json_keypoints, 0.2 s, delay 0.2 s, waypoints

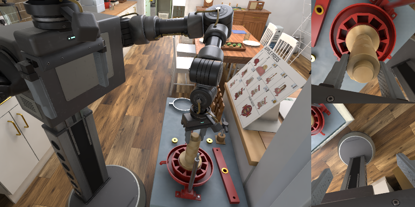R 341 -183 1316, 0 0 -100, 0 -100 0, 110. L 486 147 975, 0 -1 -100, -68 -73 0, 48. Base. Camera 607 -345 1502, -42 68 -60, 85 53 1
{"right": {"points": [341.0, -183.4, 1435.8, 341.2, -118.1, 1315.9, 341.1, -248.1, 1315.6]}, "left": {"points": [485.8, 147.6, 1095.0, 462.9, 121.9, 975.1, 509.2, 171.8, 974.9]}, "base": [0.0, 0.0, 0.000]}

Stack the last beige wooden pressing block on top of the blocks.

{"right": {"points": [340.9, -182.4, 1435.4, 341.0, -117.1, 1315.5, 341.0, -247.1, 1315.2]}, "left": {"points": [486.2, 147.1, 1094.1, 459.3, 117.6, 974.1, 513.3, 176.7, 974.1]}}
